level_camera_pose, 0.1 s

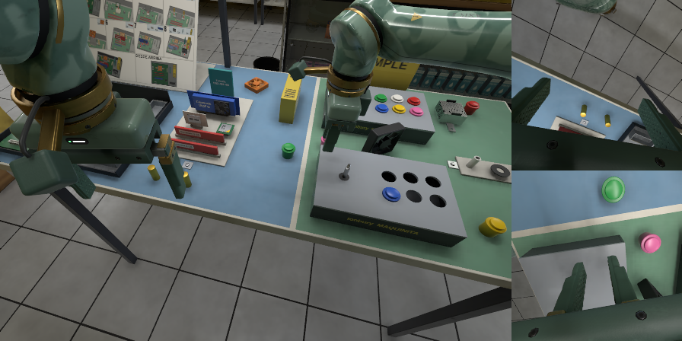R 150 354 372, 0 100 0, 18 0 98, 29. L -159 261 185, 0 100 0, -100 0 0, 110. Base. Camera 463, 0 77 63, 100 0 0
R538588343500600500518500598029 L460565296500600500400500500110 B500500500

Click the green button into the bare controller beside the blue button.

R528593351500600501518499598029
